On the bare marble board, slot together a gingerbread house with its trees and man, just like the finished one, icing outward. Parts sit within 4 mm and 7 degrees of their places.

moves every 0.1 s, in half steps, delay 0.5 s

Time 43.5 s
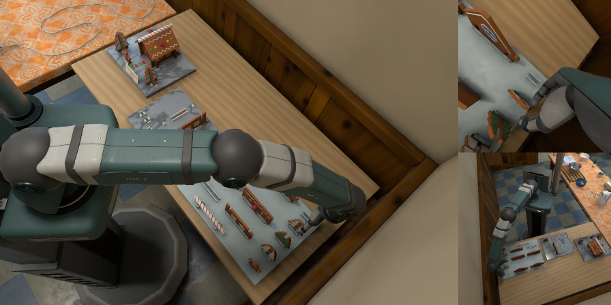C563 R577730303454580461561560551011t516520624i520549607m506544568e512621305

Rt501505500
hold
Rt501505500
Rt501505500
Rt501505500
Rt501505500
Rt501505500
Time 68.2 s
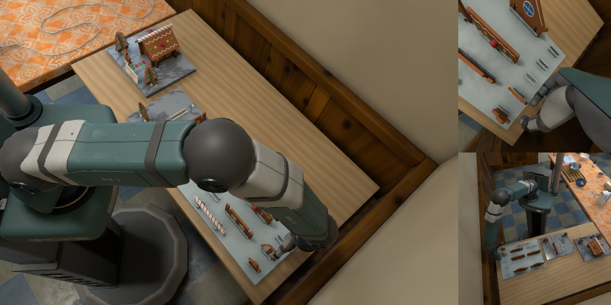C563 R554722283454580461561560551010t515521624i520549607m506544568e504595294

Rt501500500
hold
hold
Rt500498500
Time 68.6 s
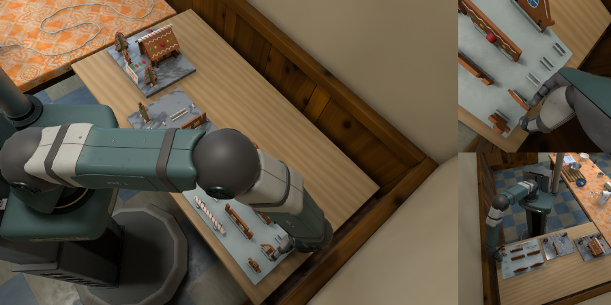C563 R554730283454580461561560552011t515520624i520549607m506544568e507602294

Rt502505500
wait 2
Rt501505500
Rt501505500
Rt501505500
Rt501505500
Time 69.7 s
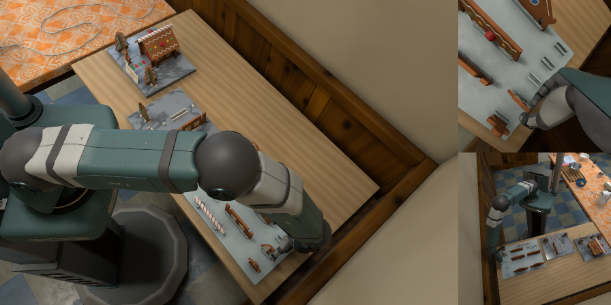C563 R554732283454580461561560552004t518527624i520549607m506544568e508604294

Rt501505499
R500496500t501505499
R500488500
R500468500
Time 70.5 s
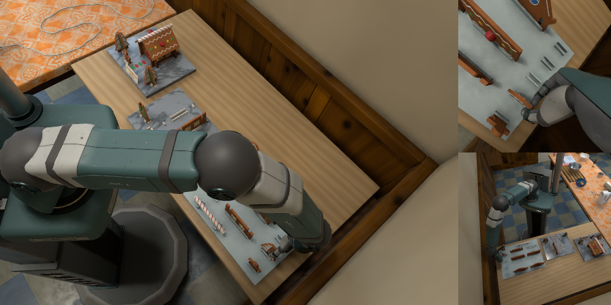C563 R554731284454580461561560552000t520535624i519550607m506544568e508603294

R424446585499482502500
R412466599499476502500
R408480604499472502500
R406488608499470502500
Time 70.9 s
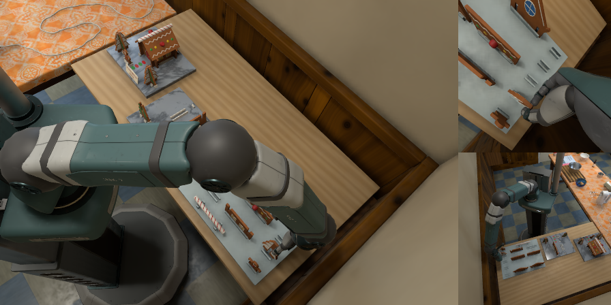C563 R553721285455580461561560552000t520536624i519550607m506544568e504595295

R404492609500468500500
R403494611500464500500
R400496612500462500500
R400496612499458502500
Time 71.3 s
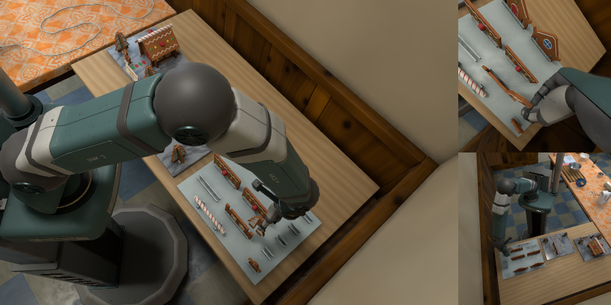C563 R540708301461580455554560559000t520536624i519550607m506544568e495578305

R401496610499456502500
R401496610500452500500
R400496612500450500500
R400496612500450500500
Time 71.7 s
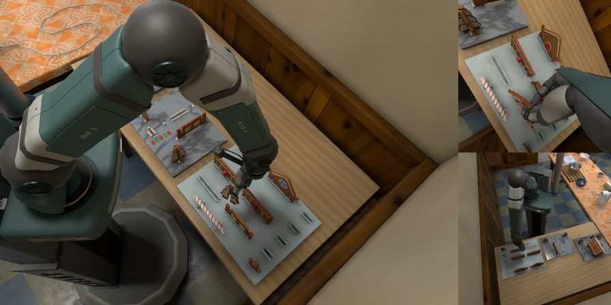C563 R520706323473580447539560571000t520536624i519550607m506544568e486569319

R401496610500450500500
R399496609500450500500
R399496609500452500500
R399496609500454500500
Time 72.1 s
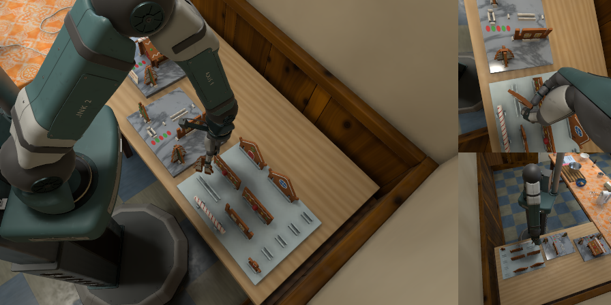C563 R500705345490580441514560579000t520536624i519550607m506544568e474565334

R401496610500456500500
R402496608503458499500
R402496606503462499500
R414500594500468500500
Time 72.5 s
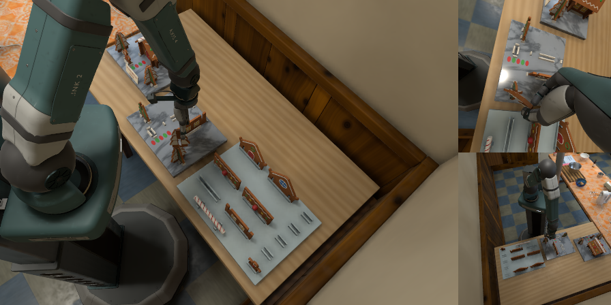C563 R480704368512580441485560579000t520536624i519550607m506544568e460564348

R430506577500476500500
R457516549502486501500
R478520526502494501500
R493514510
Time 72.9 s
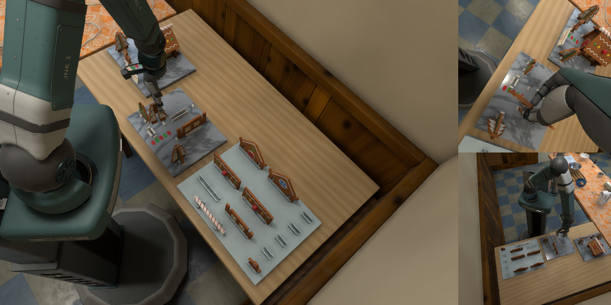C563 R460703391530580449460560570000t520536624i519550607m506544568e445566359

hold
R500502500
hold
R500502500500498500500
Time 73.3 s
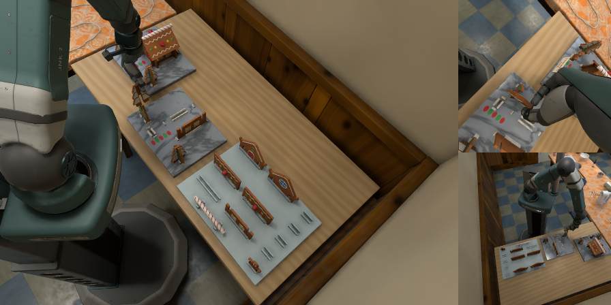C563 R446704407539580455448560561000t520536624i519550607m506544568e436571366

R500510500497496501500
R497522501496492500500
R497540501496494500500
R499550502
R500550500
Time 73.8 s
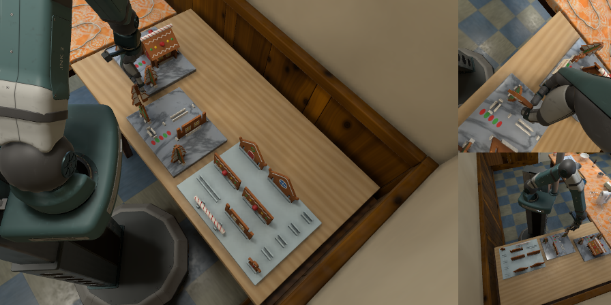C563 R445706408539580455448559561000t520536624i519550607m506544568e436573368

R501542498
R501532498
R501522498
R500512500
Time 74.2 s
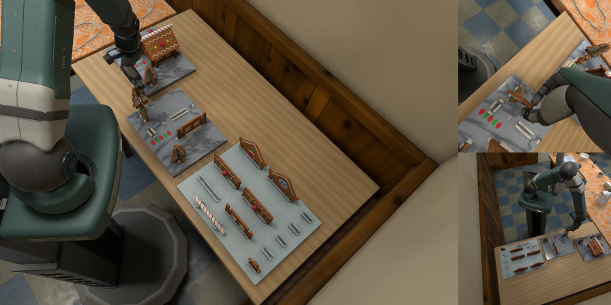C563 R445710408541579455445561558000t520536624i519550607m506544568e436576371

hold
hold
hold
R501508498
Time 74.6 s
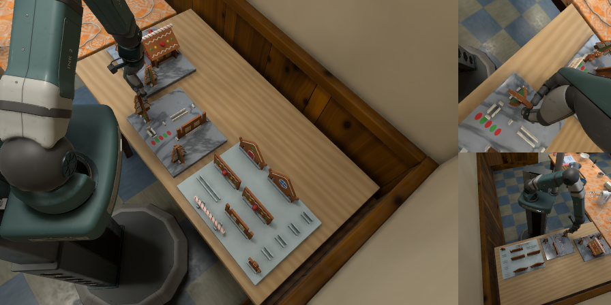C563 R445720408541579455445561558000t520536624i519550607m506544568e436583376

R503518499
R503526497
R503526497500502500500
R502526496
R500524500
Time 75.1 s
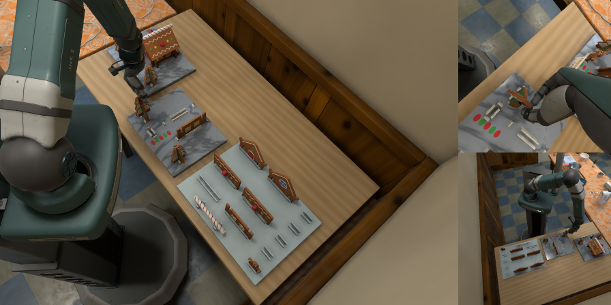C563 R445721408541579455445561558000t520536624i519550607m506544568e436584377

R500522500
R500518500
hold
hold
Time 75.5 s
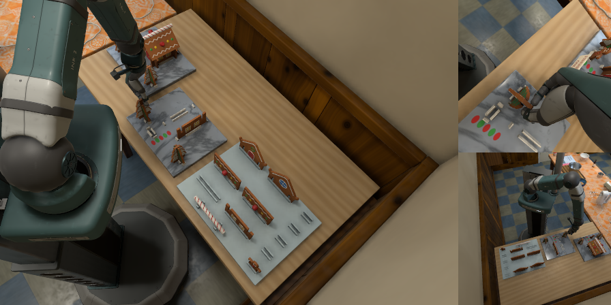C563 R445726408541579455446561558000t520535624i519550607m506544568e437587379

hold
Rt500497501
Rt500498500
Rt500498500
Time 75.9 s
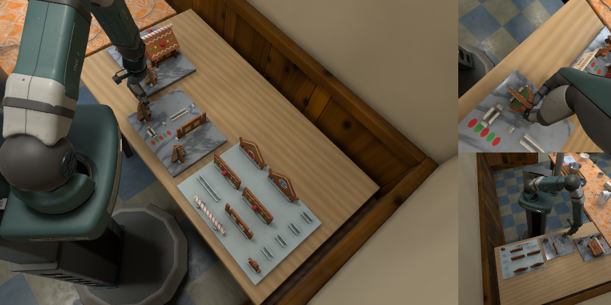C563 R445730408540579454446561558000t520535624i519550607m506544568e437591381

Rt500498500
Rt500498500
Rt500497500
Rt500496501
Rt500496501
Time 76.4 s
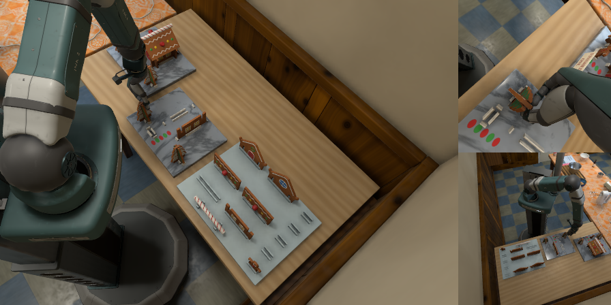C563 R445731408540579455446561558000t520533624i520550607m506544568e438591381

Rt500496501
Rt500497500
hold
Rt500497500
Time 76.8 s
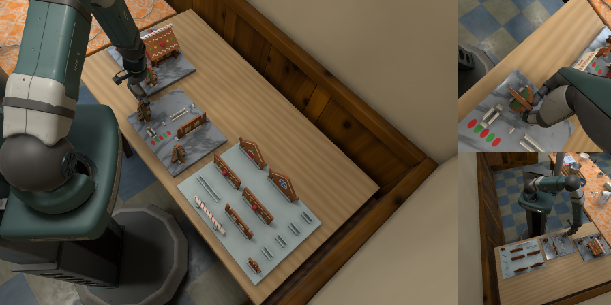C563 R445731408540579455446561558001t520530624i520549607m506544568e438591381

R500498500t496482500
R497490501
R497474501500498500500t496486499
R498450499
R506432492500502500500
R531442459500512500500
R560462421500520500500
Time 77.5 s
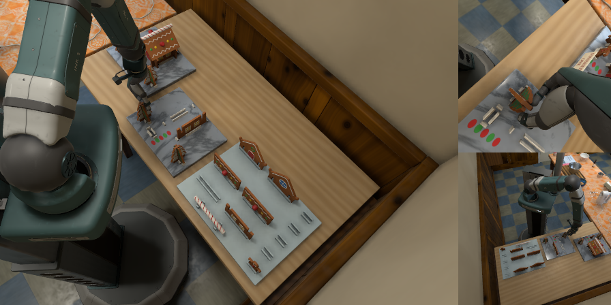C563 R445731408540579455446561558010t519522625i520549607m506544568e438591381

R578482399500528500500
R583492392500532500500
R582496389498536499500
R582498389497538501500
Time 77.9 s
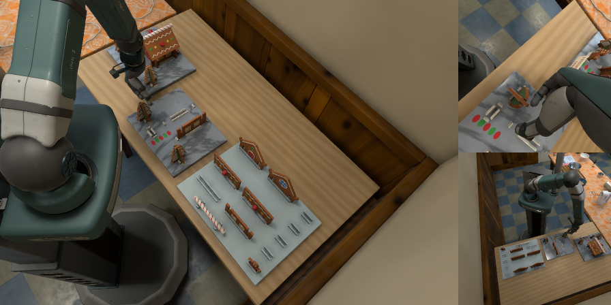C563 R445722407541579455446561558023t515508624i520549607m506544568e437584376

R585498388500542500500
R585498388500546500500
R585498388500548500500
R585498388500550500500
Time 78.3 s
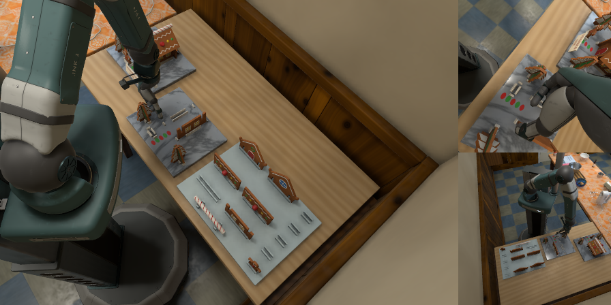C563 R459716388532580449458560567024t515508624i520549607m506544568e448575367

R585498386500552500500
R585498386500552500500
R585498386500552500500
R585498386501550498500
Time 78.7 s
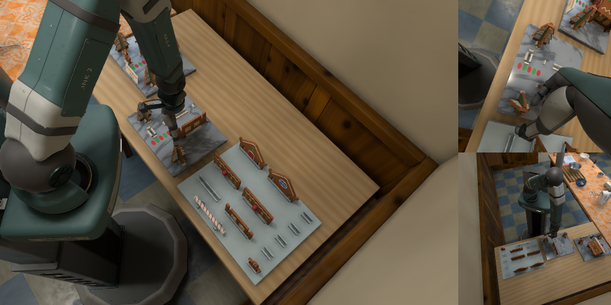C563 R476716365515580441479561577024t515508624i520549607m506544568e464571355

R585498386501548498500
R584498386500544500500
R584498384500542500500
R585498386501538498500
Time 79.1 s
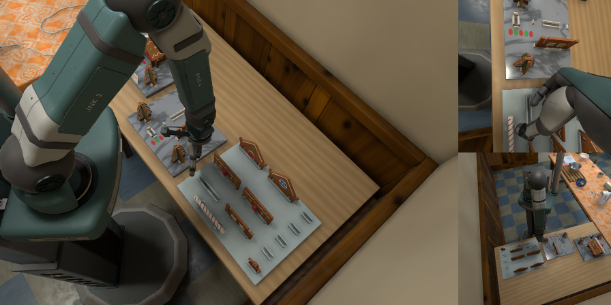C563 R493715341493579440509561579024t515508624i520549607m506544568e479570338

R585498386501536498500
R584500386501532498500
R584504386501528498500
R578510394501524498500
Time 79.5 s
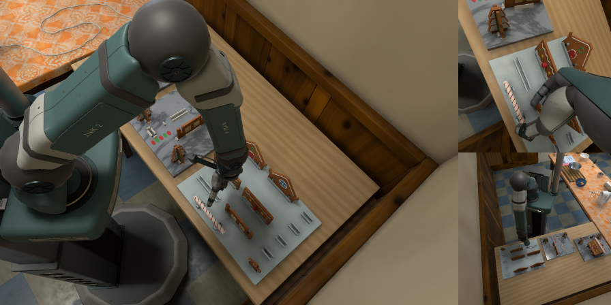C563 R507715321475580445533560573024t515508624i520549607m506544568e489572318

R561532417500518500500
R542552442500512500500
R523552471
R508536491499502497500
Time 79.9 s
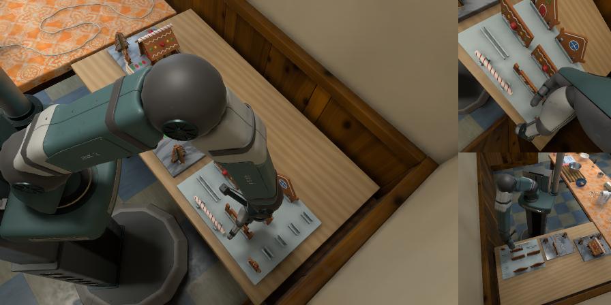C563 R526714294459580455553560560024t515508624i520549607m506544568e494577301

R502518501
hold
hold
hold
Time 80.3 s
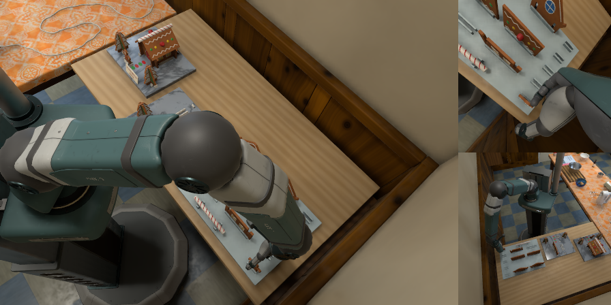C563 R538720277453579461560561552024t515508624i520549607m506544568e500588289

hold
Rt500514500
hold
Rt500512500
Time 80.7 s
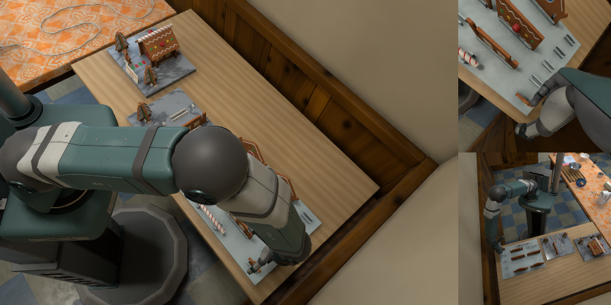C563 R539725275453580462562560551024t515508624i520549607m506544568e502592288

Rt500506500
hold
hold
hold
Rt500499500
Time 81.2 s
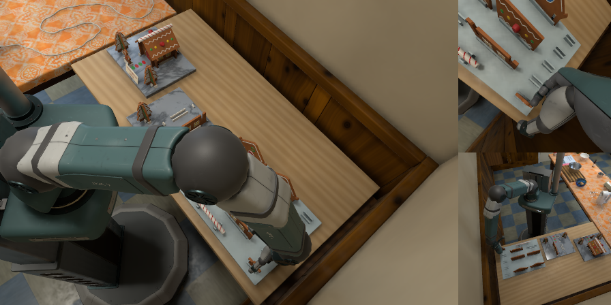C563 R539725276454580462562560551014t515517624i520549607m506544568e502592288

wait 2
R502512501500498500500t500498500
R503524503t500498500
R505536504t500498500
R503544503
R501540503
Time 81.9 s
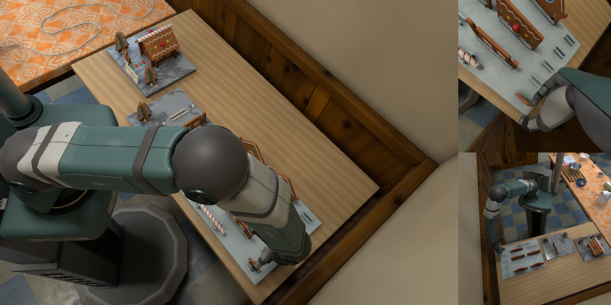C563 R539725276454580462562560551009t515522624i520549607m506544568e502592288

R499530502
R500516500
hold
Rt501500500
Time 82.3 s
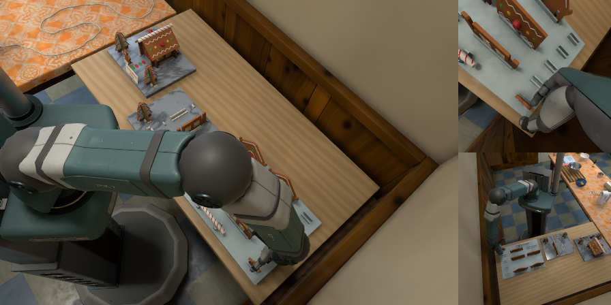C563 R540731276454580461561560551011t515520624i520549607m506544568e503595288

hold
Rt500497500
Rt502505500
hold
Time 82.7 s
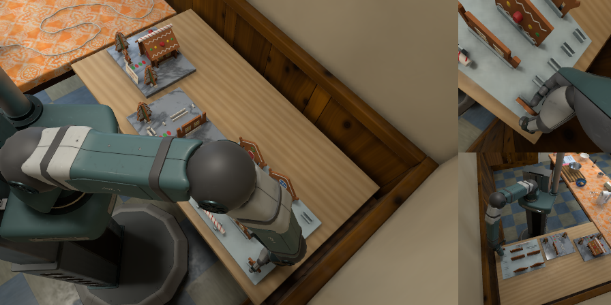C563 R540736276454580461561560551011t515520624i520549607m506544568e506601288

hold
Rt501505500
Rt501505500
Rt501505500
Rt501505500
Rt501505500
Rt501505499
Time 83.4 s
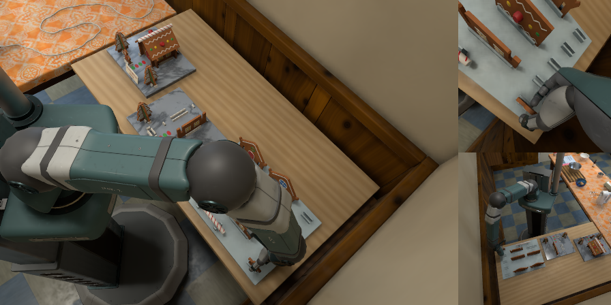C563 R540736276454580461561560551007t517524624i520549607m506544568e506601288

Rt501505499
Rt501505499
Rt501505499
hold
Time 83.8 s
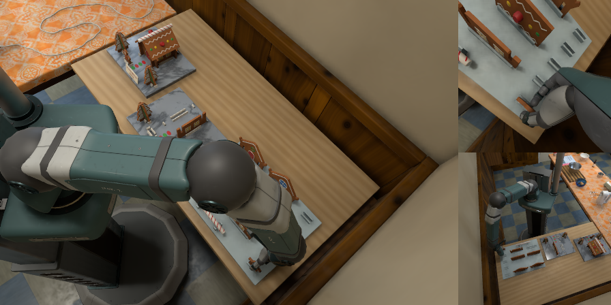C563 R540736276454580461561560551003t518529624i520549607m506544568e506601288

R500496500
R500488500
R502472501
R502452501
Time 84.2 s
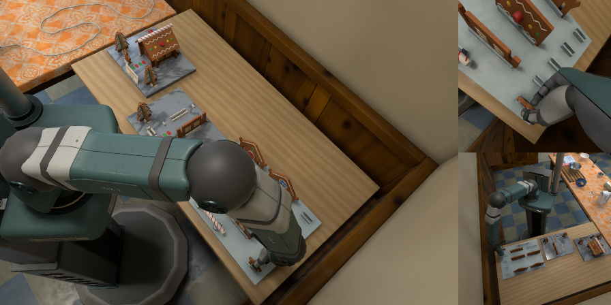C563 R540736276454580461561560551000t519534624i520549607m506544568e506601288

R498426504
R491406511
R474404535500506500500
R453416558500510500500
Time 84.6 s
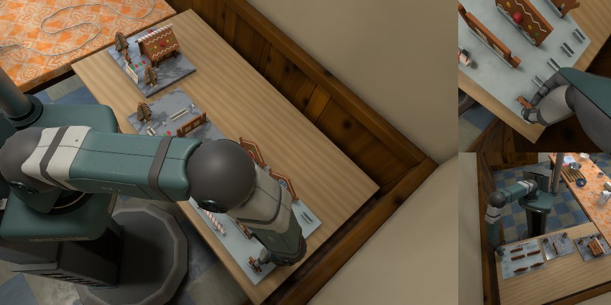C563 R540735276454580461561560551000t519535624i519550607m506544568e505600288

R436440579501514498500
R426462592501514498500
R420480601501514498500
R417492604501512498500
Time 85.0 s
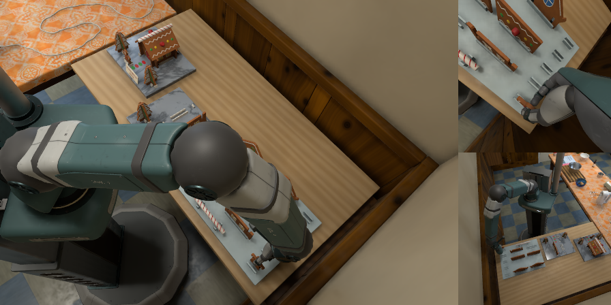C563 R540721277454580461561560551000t519535624i519550607m506544568e500588290

R416498605501510498500
R416500605503508499500
R415500607
R415502607503500499500
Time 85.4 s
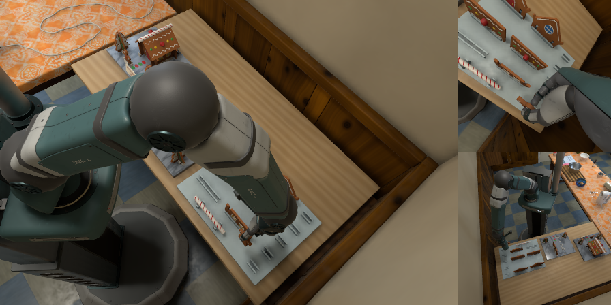C563 R527708293453581465567559546000t519535624i519550607m506544568e490572299

R414502609503496499500
R414502609503494499500
R414500609503492499500
R413500611505490498500
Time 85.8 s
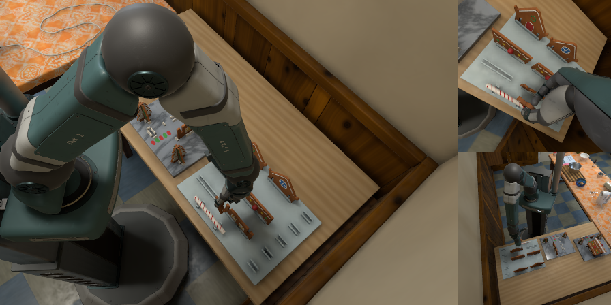C563 R510706315452582469571557542000t519535624i519550607m506544568e483565312

R413502611504490500500
R413502611504490500500
R413502611504490500500
R413502611504492500500
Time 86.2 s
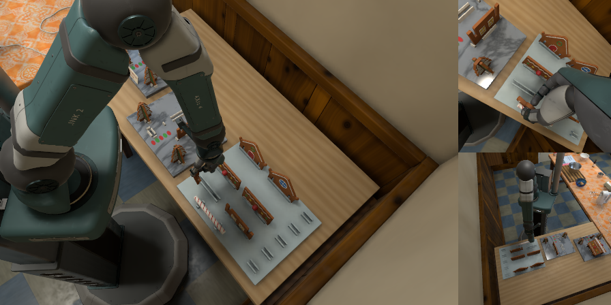C563 R492707337453583470570556544000t519535624i519550607m506544568e475562326

R416512610504494502500
R423526600504498502500
R438550578504500502500
R458572554
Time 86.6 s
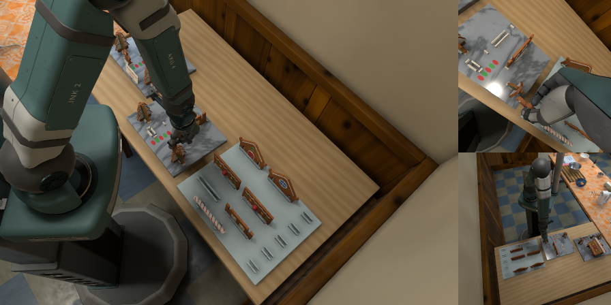C563 R475707359456584468567554551000t519535624i519550607m506544568e464562341

R476584531
R489580515503500499500
R496560505
R500538500
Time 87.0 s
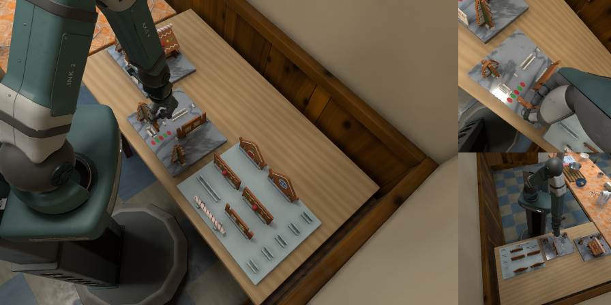C563 R458709380457585468564553555000t519535624i519550607m506544568e453565355

R500518500
hold
hold
R501500498
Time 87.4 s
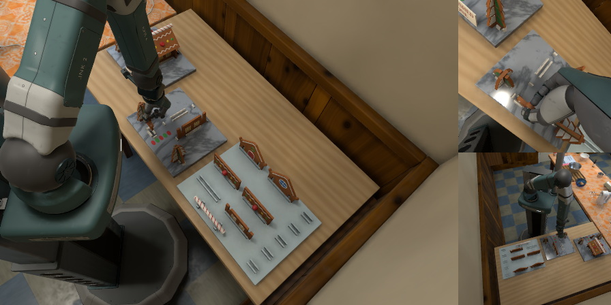C563 R452725388456585469564553556000t519535624i519550607m506544568e452579369

hold
hold
R500506500500498500500
R500514500501494498500
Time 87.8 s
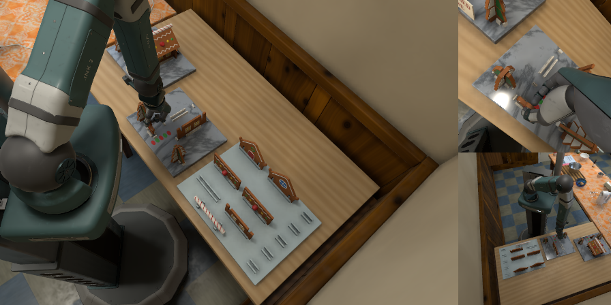C563 R452730388457585470564552556000t519535624i519550607m506544568e453583372

R500520500
R500520500
R497514501
R496510500500498500500
R497504501
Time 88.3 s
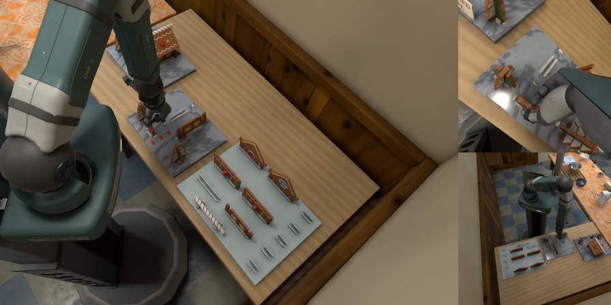C563 R452731388457585470564552556000t519535624i519550607m506544568e454584372

hold
hold
Rt500497501
Rt500498500
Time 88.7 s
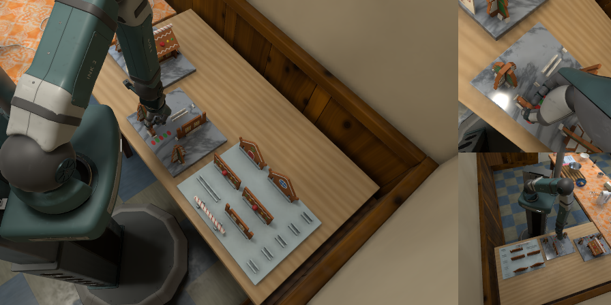C563 R452734388458585469563552558000t519535624i519550607m506544568e454587374

Rt500498500
Rt500498500
Rt500497501
Rt500496501
